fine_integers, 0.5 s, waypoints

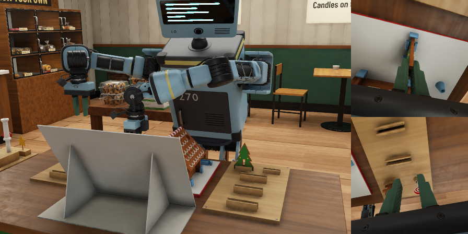R 475 -372 191, 0 0 -100, 4 -100 0, 28. L 491 -122 72, 0 1 -100, -100 -3 0, 6. Base. Camera 1628 480 515, -90 -35 -24, -36 93 -1
47489,-37208,19126,-31376,-573,1,2767,49053,-12203,7171,-22503,21800,54,590,0,0,0

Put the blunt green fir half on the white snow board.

46608,-36288,18767,-31291,-2327,-9,3067,49107,-12121,7071,-22504,21795,36,2177,-9,9,0
